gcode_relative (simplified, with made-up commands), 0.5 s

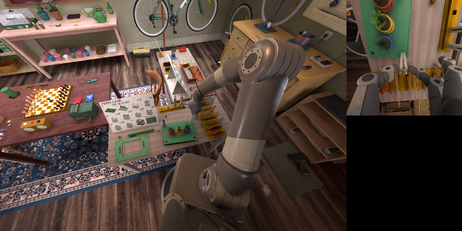R 517 160 168, 4 1 -100, 91 41 4, 22, tips 0 -25 175, 30 95 176, 0 20 177, -30 101 174. Base. Head 16 58. Camera 6 176 947, 50 15 -85, 28 -96 0

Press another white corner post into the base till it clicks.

G91 G1 X11.5 Y15.6 Z92.5 A2.1 B-0.2 C-15.3 S27.6
M100 (thumb) 0.0 -1.2 0.1
M100 (index) 0.0 21.8 -14.8
M100 (middle) 0.0 1.7 0.5
M100 (ring) 0.0 16.6 -12.3
